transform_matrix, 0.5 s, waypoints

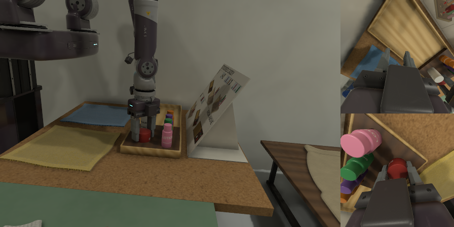R 371 -110 825, 1 0 -100, -71 -71 0, 51. L 345 220 924, 16 10 -98, 53 -85 0, 40. Base. Camera 471 -805 1134, -2 95 -31, 100 5 8
right matrix: 0.706 -0.708 0.005 0.371 -0.708 -0.706 -0.001 -0.110 0.004 -0.003 -1.000 0.825; gripper: 0.051
left matrix: 0.834 0.527 0.162 0.345 0.517 -0.850 0.101 0.220 0.191 0.000 -0.982 0.924; gripper: 0.040
base: 0.000 0.000 0.000

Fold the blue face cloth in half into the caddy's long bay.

right matrix: 0.707 -0.707 0.007 0.371 -0.707 -0.707 0.003 -0.110 0.003 -0.008 -1.000 0.827; gripper: 0.066
